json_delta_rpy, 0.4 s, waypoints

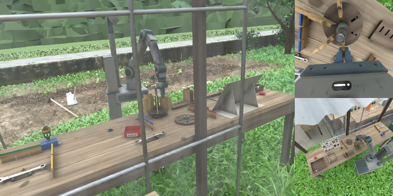R 205 -435 969, 0 0 -100, 71 70 0, 7. Base. Camera -288 -1989 1464, 22 93 -29, 96 -25 -9

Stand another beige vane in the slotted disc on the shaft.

{"arm": {"position": {"x": 0.0, "y": -0.1, "z": -0.3}, "rotation": {"roll": 0.1, "pitch": 0.5, "yaw": 0.0}, "grip": 0.25}}
